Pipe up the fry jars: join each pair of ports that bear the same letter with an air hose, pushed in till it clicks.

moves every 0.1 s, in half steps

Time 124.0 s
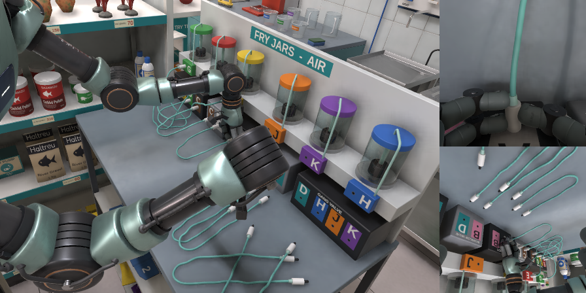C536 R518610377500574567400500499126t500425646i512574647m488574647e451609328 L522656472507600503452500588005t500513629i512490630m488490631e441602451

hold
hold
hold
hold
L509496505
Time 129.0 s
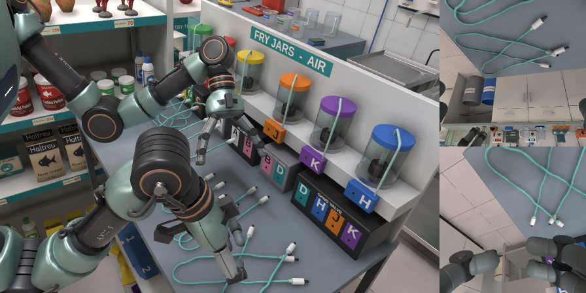C536 R516613331549587507485500599022t500480630i512519631m488519631e433620324 L516611397518575436596500527126t500575646i512426646m488426647e438609425

hold
hold
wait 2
R497496499
hold
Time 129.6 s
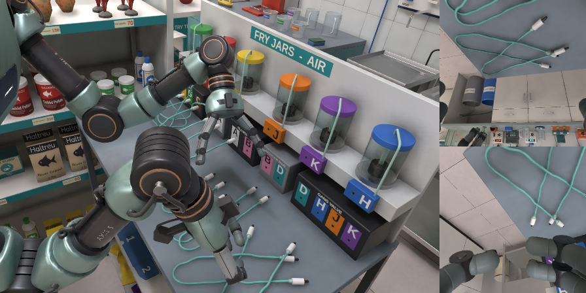C536 R516613331549587507485500599022t500480630i512519631m488519631e433620323 L516611397518575436596500528126t500575646i512426646m488426647e438609425

hold
hold
B500500502
B500500510
B501500523
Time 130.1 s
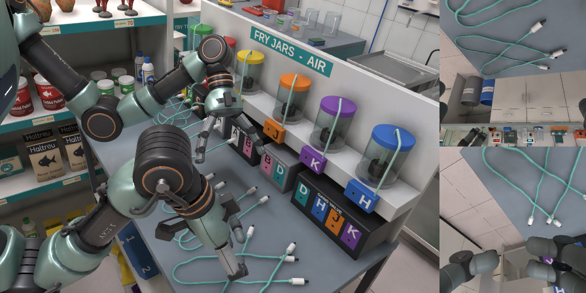C536 R517613334549587509483500599022t500480630i512519631m488519631e434620324 L515611399520575437596500530126t500575646i512426646m488426647e437609425

R496498502 L498498501 B501500536
B501501546
B502501556
B502500564
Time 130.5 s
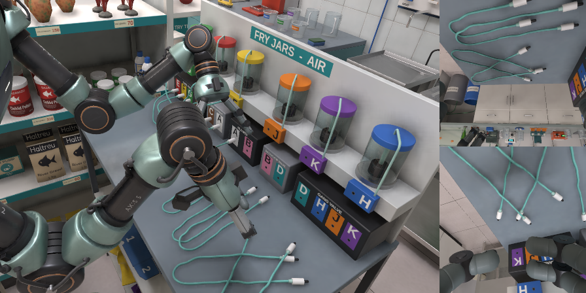C536 R521613355547587516469500595022t500480630i512519631m488519631e439620332 L510611420529575440590500543126t500575646i512426646m488426647e430609433

B502500571
B502501576
B502501575
B502500576
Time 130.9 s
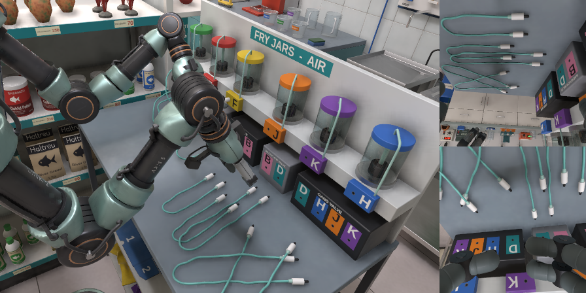C536 R521613388543587526448500586022t500480630i512519631m488519631e446620347 L495611448541575448578500563126t500575646i512426646m488426647e415609443

B502500574
B502501569
B502501561
B502500555
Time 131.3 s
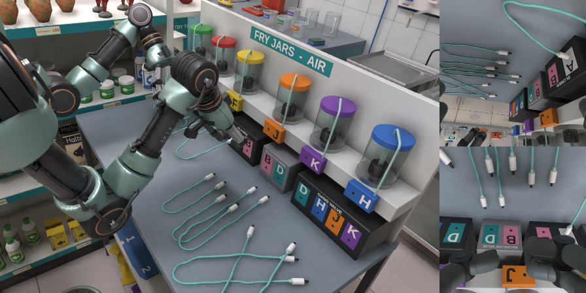C536 R515613417537587534432500574022t500480630i512519631m488519631e450620362 L477611470551575457564500577126t500575646i512426646m488426647e399609449

B501500544
B501500532
B500500520
hold
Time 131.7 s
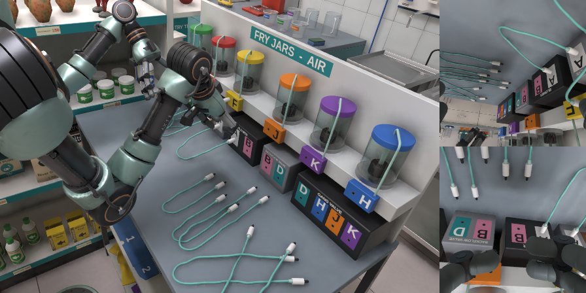C536 R510613428534587537426500567022t500480630i512519631m488519631e451620369 L468611479555575462557500582126t500575646i512426646m488426647e391609451

hold
hold
hold
hold
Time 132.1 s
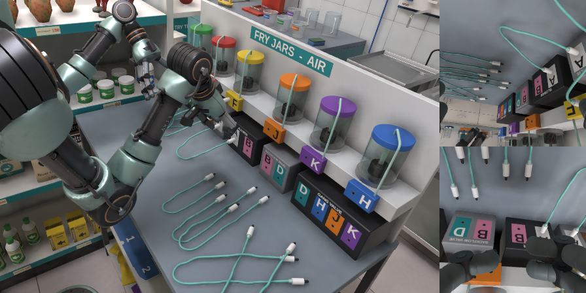C536 R510613427534587537426500568022t500480630i512519631m488519631e451620369 L469611478554575462557500582126t500575646i512426646m488426647e391609451

hold
hold
R500498496
R513504481498498501500
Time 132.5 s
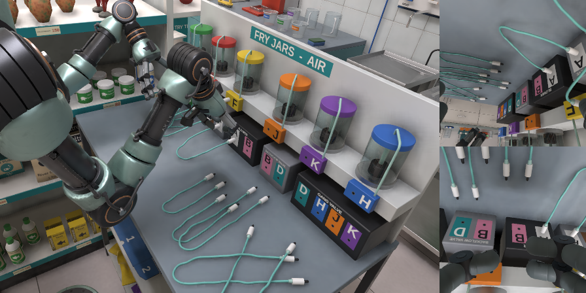C536 R511613427533587537426500567022t500480630i512519631m488519631e451620369 L469611478554575462557500582126t500575646i512426646m488426647e391609451

R526512461494496501500
R544520439489496505500
R556524422485496510500
R562526413484498512500
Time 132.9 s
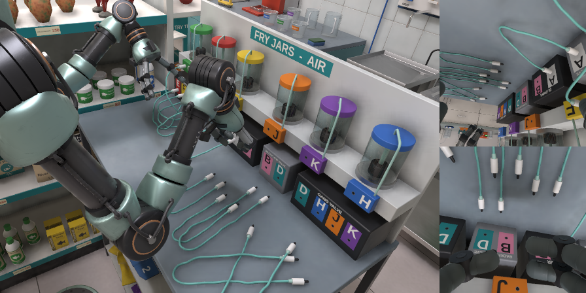C536 R521618413528591529424503565022t500480630i512519631m488519631e470619349 L469611478554575462557500582126t500575646i512426646m488426647e391609451

R562526413483502515500
R561524415483506515500
R561526415483510515500
R560526416485514516500
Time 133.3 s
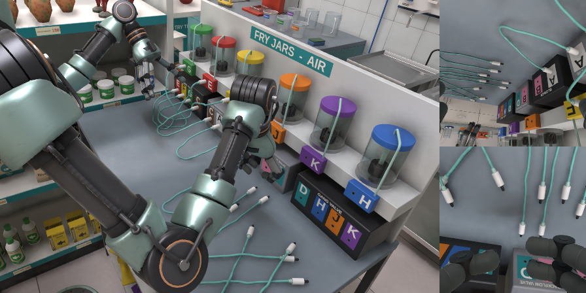C536 R535625394518597516428502569022t500480630i512519631m488519631e488606325 L469611478554575462557500582126t500575646i512426646m488426647e391609451

R561526415488518517500
R562526413488522517500
R561526413489524514500
R550522429492522511500
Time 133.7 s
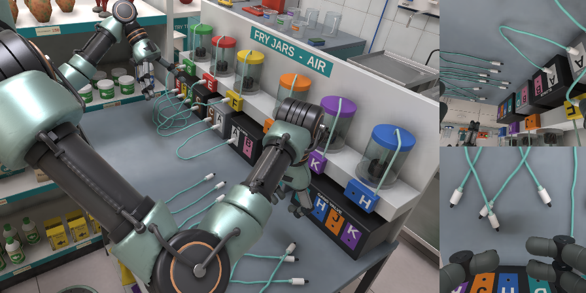C536 R548631375508599506440500580022t500480630i512519631m488519631e495594312 L469611478554575462557500582126t500575646i512426646m488426647e391609451

R534514451495518507500
R517506474497510504500
hold
R496498497
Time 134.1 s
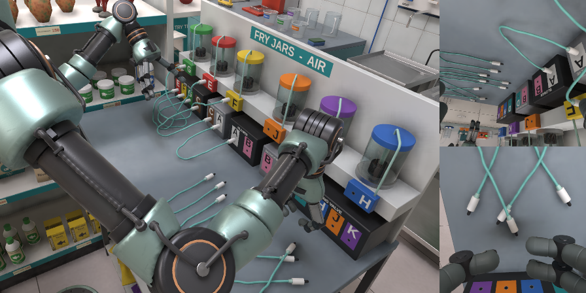C536 R552633370506600504445500584022t500480630i512519631m488519631e496591310 L469611478554575462557500582126t500575646i512426646m488426647e391609451

hold
R496498500500502500500
R493506499500508500500
R490514498500514500500
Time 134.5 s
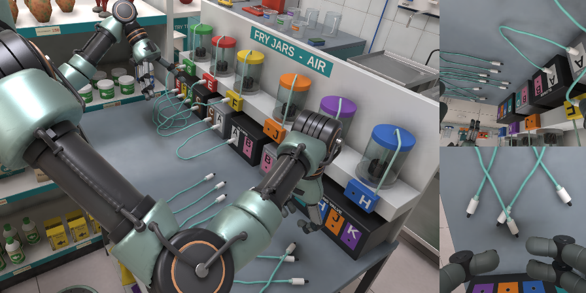C536 R551634370506600504449500586022t500480630i512519631m488519631e495591310 L469611478554575462557500582126t500575646i512426646m488426647e391609451

R488524497499522503500
R485530496499530503500
R482534495499534503500
R482534495499534503500
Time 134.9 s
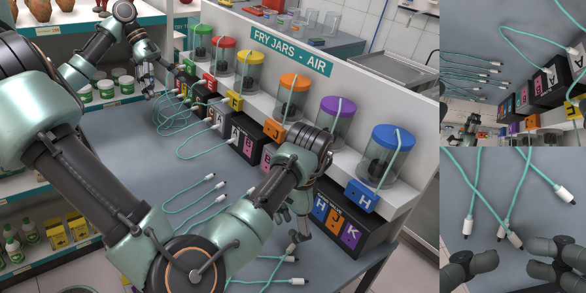C536 R548641369504600502469499595022t500480630i512519631m488519631e493594310 L469611478554575462557500582126t500575646i512426646m488426647e391609451

R482534495499534503500
R482534495499534503500
R482532495500534504500
R484530494500534504500
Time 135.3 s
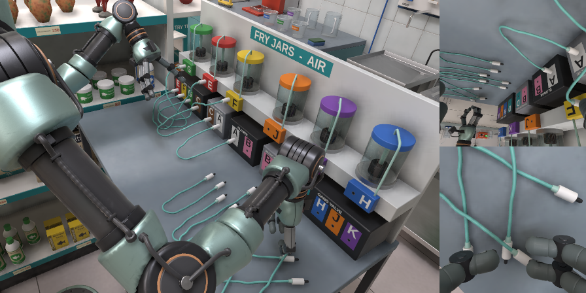C536 R545649369501600501495499600022t500480630i512519631m488519631e490597310 L469611478554575462557500582126t500575646i512426646m488426647e391609451

R487526495499528503500
R489518496498518501500
R493508499500510500500
R497500499500504500500
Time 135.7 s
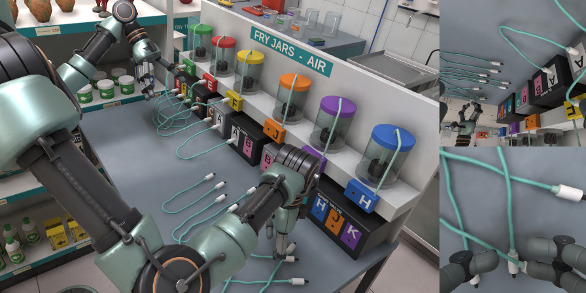C536 R544653368500600500507500600022t500480630i512519631m488519631e488599310 L469611478554575462557500582126t500575646i512426646m488426647e391609451

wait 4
R496496500
hold
R496496500
hold
hold
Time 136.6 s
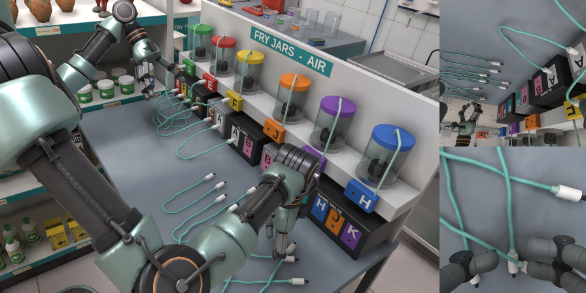C536 R543652368500600500507500600022t500480630i512519631m488519631e488599310 L469611478554575462557500582126t500575646i512426646m488426647e391609451

R493514499502500499500
R488530499t500503499i500498499m500498499
R488540499503500501500t500501500i500499500m500499500
R491540500t500504498i500497499m500497499
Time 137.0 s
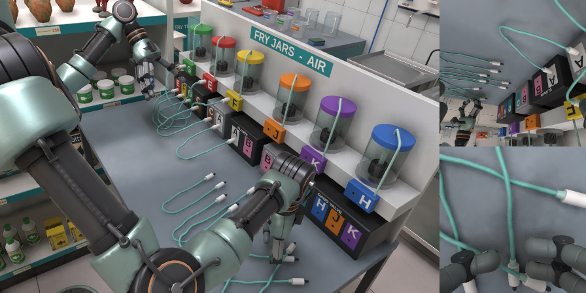C536 R542658368500600501507499600020t500481629i512518630m488518630e486601310 L469611478554575462557500582126t500575646i512426646m488426647e391609451

R494534501t500507497i500494498m500494498
R496526500t500499500i500500501m500500501
R497518499t500497502i500501501m500501501
R497512499
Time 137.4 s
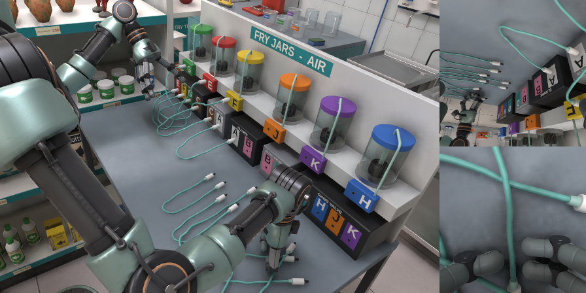C536 R542665368500600502507498600017t500483629i512516630m488516630e484604312 L469611478554575462557500582126t500575646i512426646m488426647e391609451

R498504501t500499501i500501500m500501500
hold
hold
Rt500506500i500495500m500495500
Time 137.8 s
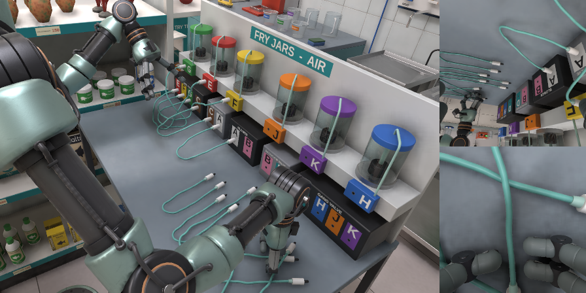C536 R542666368500600502507498600018t500482629i512517631m488517631e484605313 L469611478554575462557500582126t500575646i512426646m488426647e391609451

hold
Ri500495500m500495500
Rt500503500i500495500m500495500
R497498499t500503500i500495500m500495500
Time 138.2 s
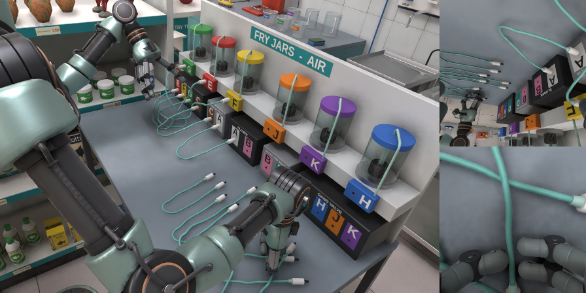C536 R542666368500600502507498600007t500487629i512511631m488511631e484605313 L469611478554575462557500582126t500575646i512426646m488426647e391609451

Rt500503500i500495500m500495500
Rt500504500i500495500m500495500
Rt500504500i500495500m500495500
Rt500502500i500494500m500494500
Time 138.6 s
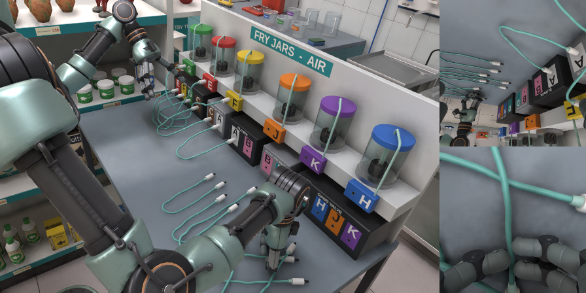C536 R542666368500600502507498600001t500490630i512507632m488508632e484605313 L469611478554575462557500582126t500575646i512426646m488426647e391609451

Rt500500499i500494499m500494499
Ri500493499m500493499
Rt500506497i500496497m500496497
Rt500510494i500494495m500494495
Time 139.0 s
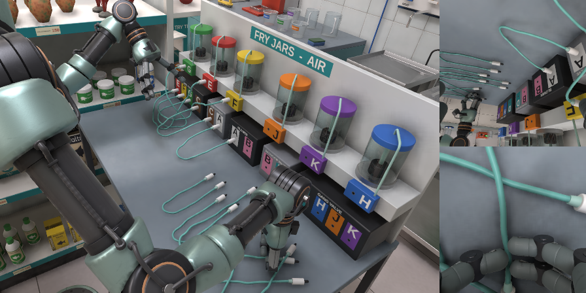C536 R542666368500600502507498600000t500488631i512504632m488504632e484605313 L469611478554575462557500582126t500575646i512426646m488426647e391609451

Rt500513492i500492493m500492493
R497496499i500492494m500492494
R496488500
R489486501500496500500t500510494m500493496
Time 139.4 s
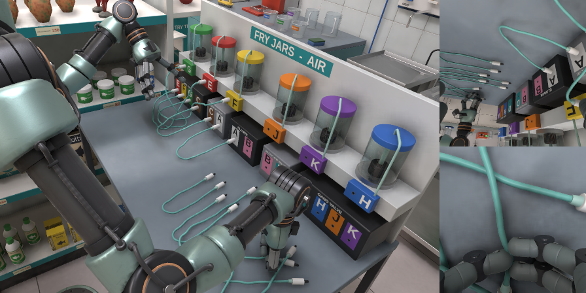C536 R542665368500600502507498600000t500491629i512504631m488504630e484604312 L469611478554575462557500582126t500575646i512426646m488426647e391609451

R477490502502488499500
R463494502501480497500
R452494501499474498500
R450494502500474500500
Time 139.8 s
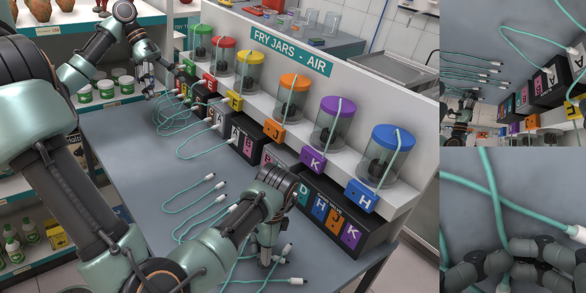C536 R535664369500600502493498600000t500491629i512504631m488504630e481604308 L469611478554575462557500582126t500575646i512426646m488426647e391609451

R461496501501480502500
R476498500500486500500
R489498501500494500500
hold
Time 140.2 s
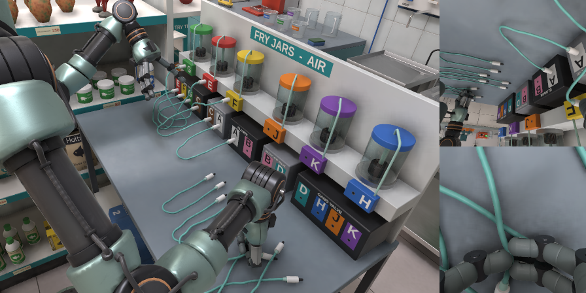C536 R529664369500600502482498598000t500491629i512504631m488504630e479604305 L469611478554575462557500582126t500575646i512426646m488426647e391609451

R497496499
hold
Rt500508495i500494496m500495496
Rt500500497i500502498m500503498
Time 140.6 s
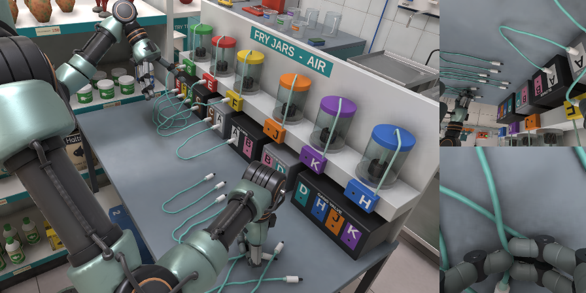C536 R529664369500600502483498598000t500491629i512504631m488504630e480604305 L469611478554575462557500582126t500575646i512426646m488426647e391609451

Rt500492500i500512500m500512500
Rt500488501i500514500m500514500
Rt500489502i500513501m500513501
Rt500495501i500507501m500507501
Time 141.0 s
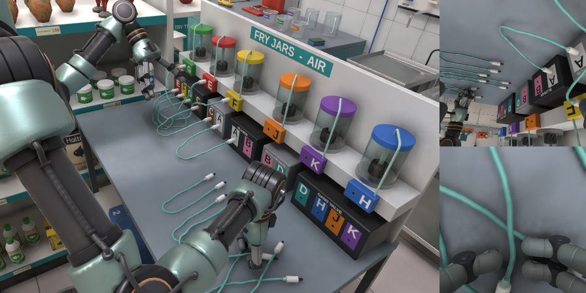C536 R529664369500600502483498598019t500481630i512517630m488517630e480604305 L469611478554575462557500582126t500575646i512426646m488426647e391609451

Ri500502500m500502500
hold
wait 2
R500488500
R510468502499500498500
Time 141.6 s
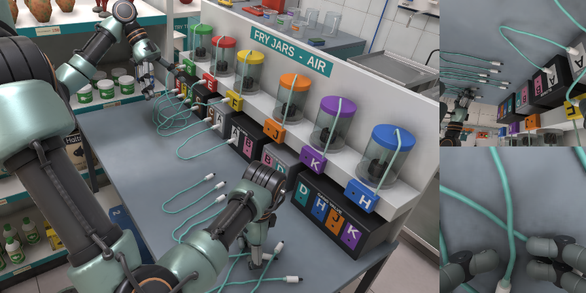C536 R530663369500600502483498598023t500479630i512520631m488519630e480603305 L469611478554575462557500582126t500575646i512426646m488426647e391609451

R534458506499500494500
R570464511499500489500
R580474515499500489500
R564484514500500491500
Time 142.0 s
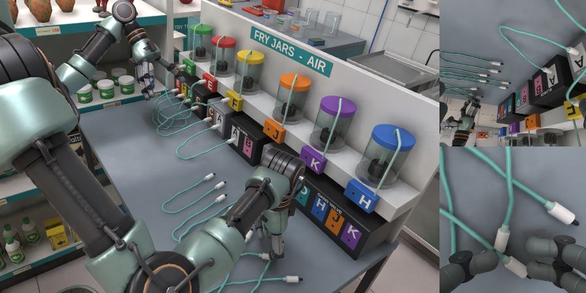C536 R543656371506600502482499598023t500479630i512520631m488519630e486602311 L469611478554575462557500582126t500575646i512426646m488426647e391609451

R537490509499500494500
hold
R499496498
hold
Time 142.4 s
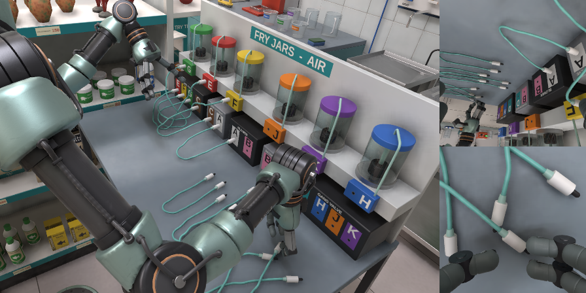C536 R548655372508600501482500598023t500479630i512520631m488519630e487603315 L469611478554575462557500582126t500575646i512426646m488426647e391609451

hold
R492498497501510497500t500503499i500499500
R484496494502520495500t500506498i500497499m500497499
R477496489502528495500t500502499i500499500m500499500
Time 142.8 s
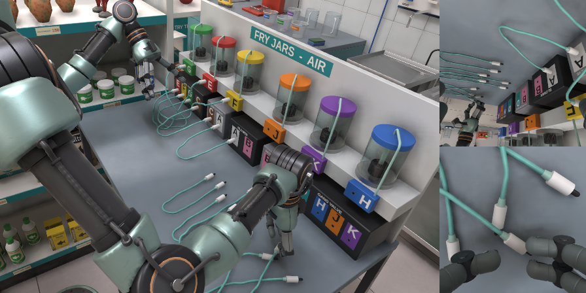C536 R547655371510599501490500599020t500482629i512519630m488519630e486602312 L469611478554575462557500582126t500575646i512426646m488426647e391609451

R476496487502530495500t500504498i500497499m500497499
R476498487501532493500t500498501i500500501m500500501
R476506487501532493500
R480524492500524496500
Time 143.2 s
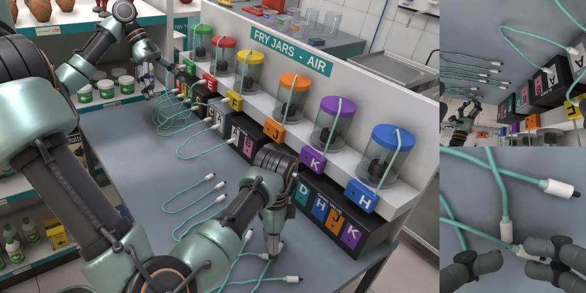C536 R542655369515599499514499599018t500482629i512518631m488518630e484601307 L469611478554575462557500582126t500575646i512426646m488426647e391609451

R487540495501516497500
R492538497
R495526498
R497520499500500500500
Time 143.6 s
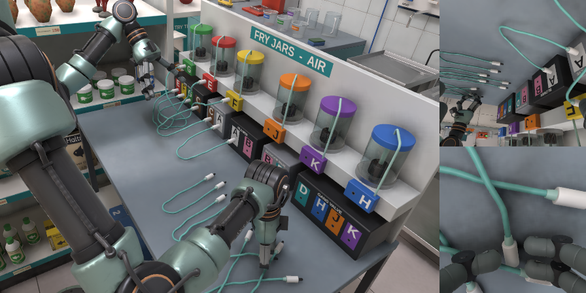C536 R540663368516599499521498598019t500481629i512518631m488518631e480605308 L469611478554575462557500582126t500575646i512426646m488426647e391609451

R497514499
R498506501
hold
hold
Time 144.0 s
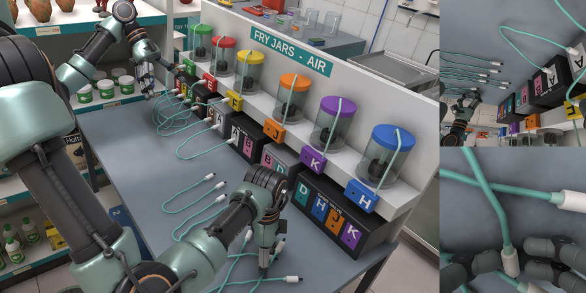C536 R540665368516599499521498598019t500481629i512517631m488518631e479606309 L469611478554575462557500582126t500575646i512426646m488426647e391609451

Rt500504500i500496500m500496500
Rt500505500i500495500m500495500
Ri500495500m500495500
Rt500503500i500495500m500495500
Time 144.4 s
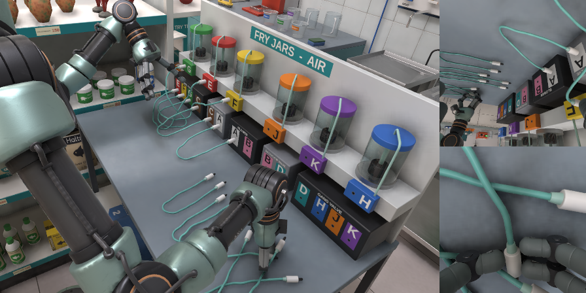C536 R540665368516599499521498598011t500485629i512513630m488514631e479606309 L469611478554575462557500582126t500575646i512426646m488426647e391609451

R497498499t500498500i500495500m500500499
Rt500502498i500498499m500497498
Rt500509494i500493496m500491495
Rt500515491i500489493m500487493
